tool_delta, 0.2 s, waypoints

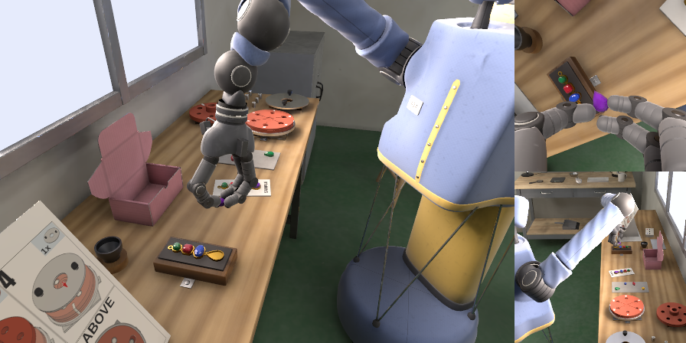R -73 428 574, -14 98 -15, 75 20 63, 8, tips 0 -18 159, 15 19 160, -15 6 159. Base. Camera 1361, 0 52 85, 100 0 0

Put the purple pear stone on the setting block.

R472479520484502495492t500503498i500496498m500500500
